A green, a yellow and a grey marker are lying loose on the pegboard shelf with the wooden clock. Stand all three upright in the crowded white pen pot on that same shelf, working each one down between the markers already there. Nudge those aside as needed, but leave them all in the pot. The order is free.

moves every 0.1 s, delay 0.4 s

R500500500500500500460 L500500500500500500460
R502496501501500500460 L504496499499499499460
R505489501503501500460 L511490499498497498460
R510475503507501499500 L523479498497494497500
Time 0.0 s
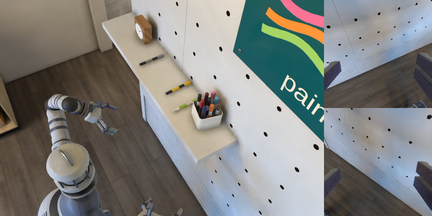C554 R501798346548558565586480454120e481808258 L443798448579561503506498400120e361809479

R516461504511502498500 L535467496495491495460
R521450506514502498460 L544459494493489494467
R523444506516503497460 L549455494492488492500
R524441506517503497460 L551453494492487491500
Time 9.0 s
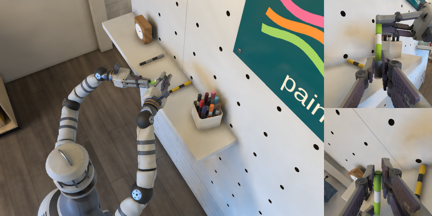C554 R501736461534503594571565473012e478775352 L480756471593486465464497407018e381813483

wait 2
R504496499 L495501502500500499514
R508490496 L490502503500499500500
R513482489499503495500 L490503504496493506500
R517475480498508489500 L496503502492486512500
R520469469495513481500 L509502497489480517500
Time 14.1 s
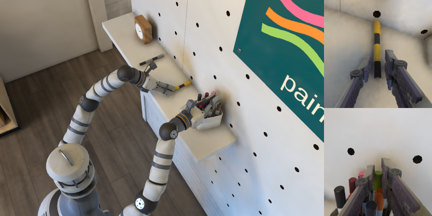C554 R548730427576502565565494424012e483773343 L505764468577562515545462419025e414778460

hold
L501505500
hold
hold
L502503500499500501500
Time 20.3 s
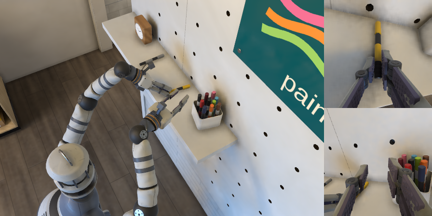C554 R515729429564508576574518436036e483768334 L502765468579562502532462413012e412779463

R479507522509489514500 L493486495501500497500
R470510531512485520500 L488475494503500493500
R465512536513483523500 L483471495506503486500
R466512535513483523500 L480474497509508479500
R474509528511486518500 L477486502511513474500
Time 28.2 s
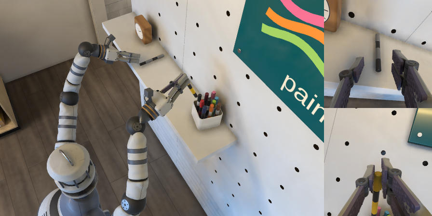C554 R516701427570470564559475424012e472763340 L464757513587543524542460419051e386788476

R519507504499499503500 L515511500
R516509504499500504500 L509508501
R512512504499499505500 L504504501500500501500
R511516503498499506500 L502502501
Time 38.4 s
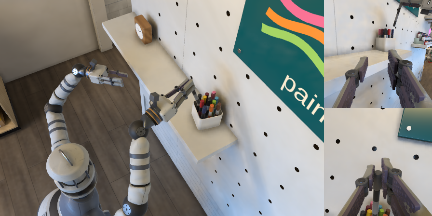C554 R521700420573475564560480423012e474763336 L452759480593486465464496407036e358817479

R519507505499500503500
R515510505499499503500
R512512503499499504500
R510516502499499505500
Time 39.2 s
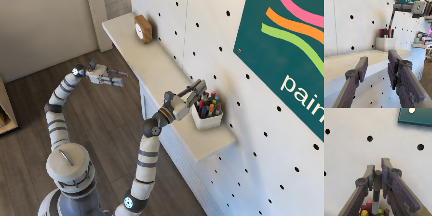C554 R532706423574482565563483424012e475766342 L452759480593486465464496407036e358817479

R509527503497500509500
R508526502497500508500
R508525501498499508500
R506521501498499507500
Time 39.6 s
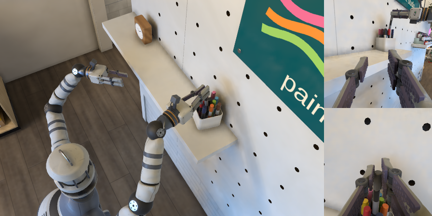C554 R536716424575492566565488425012e479768340 L452759480593486465464496407036e358817479

R504517501498500505500
R502512501499500503500
R501507501500500502500
R501503500
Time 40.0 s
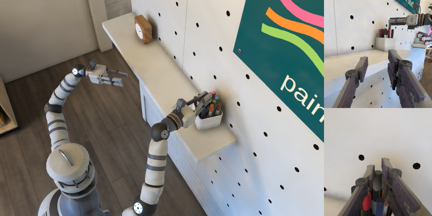C554 R540726425574502567567493426012e483770338 L452759480593486465464496407036e358817479

R501501500499500501500
hold
R500500500500500500500
hold
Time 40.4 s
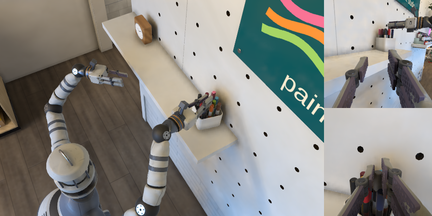C554 R540729425574504567567495426012e484771337 L452759480593486465464496407036e358817479

hold
hold
R500500500500500500512
hold
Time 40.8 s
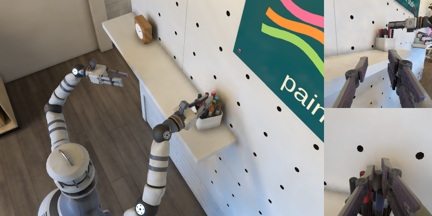C554 R540730425574505567567495426012e484771337 L452759480593486465464496407036e358817479

hold
hold
hold
hold
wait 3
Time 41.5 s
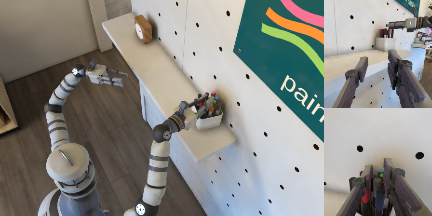C554 R540730425574505567567495426024e484771337 L452759480593486465464496407036e358817479

hold
R497499499500500500521
R493497498
R484493496
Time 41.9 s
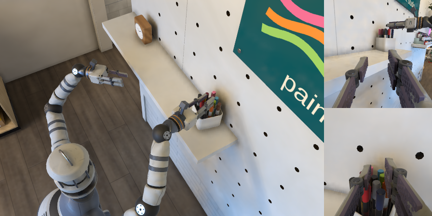C554 R540730425574505567567495426024e484771337 L452759480593486465464496407036e358817479

R475491493
R463493488e498492484
R456496483e499492478
R454501480e500493475
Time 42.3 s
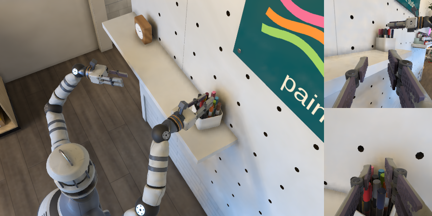C554 R538729425574505567567495426024e483770336 L452759480593486465464496407036e358817479

R459504479
R470505484e501498485
R482504489e503502495
R491503496e503503501
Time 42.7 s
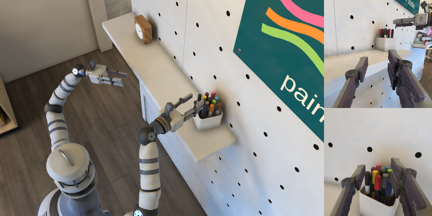C554 R523726420575504567567495426045e483767328 L452759480592486465464496407036e358817479

hold
hold
hold
hold
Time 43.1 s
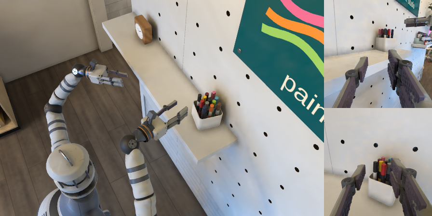C554 R512728414574504567567495426045e484767324 L452760480593486465464496407036e358817479

hold
hold
hold
hold
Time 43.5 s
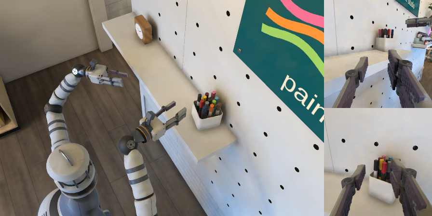C554 R512728414574505567567495426045e484767324 L452759480592486465464496407036e358817479

hold
hold
hold
hold
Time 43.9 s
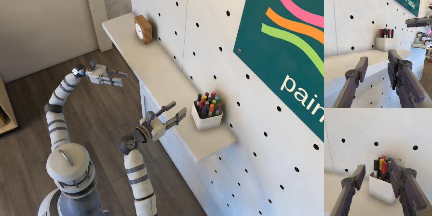C554 R512728414574505567567495426045e484767324 L452759480593486465464496407036e358817479

hold
hold
hold
hold
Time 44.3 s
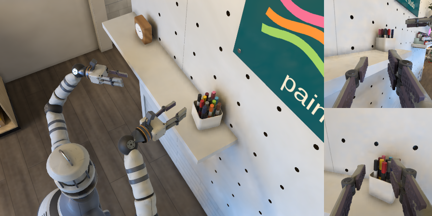C554 R512728414574505567567495426045e484767324 L452759480593486465464496407036e358817479

done
